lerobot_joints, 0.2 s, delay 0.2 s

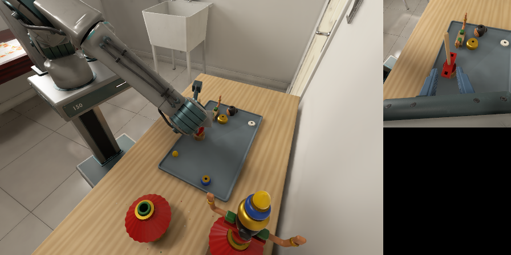R joints 14 59 27 82 18 66 53, 575 165 158, -38 60 -70, 85 53 0, 34. Torso joints 573. Base. Camera 870 -194 596, -46 52 -72, 76 64 -2
{"j1.pos": 13.9, "j2.pos": 59.1, "j3.pos": 27.5, "j4.pos": 81.6, "j5.pos": 17.7, "j6.pos": 66.0, "j7.pos": 52.9, "grip.pos": 31, "t1.pos": 573.1, "forward.pos": 0.0, "left.pos": 0.0, "turn_left.pos": 0.0}

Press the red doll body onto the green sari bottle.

{"j1.pos": 9.4, "j2.pos": 61.3, "j3.pos": 27.5, "j4.pos": 76.1, "j5.pos": 13.7, "j6.pos": 72.1, "j7.pos": 51.2, "grip.pos": 31, "t1.pos": 573.1, "forward.pos": 0.0, "left.pos": 0.0, "turn_left.pos": 0.0}
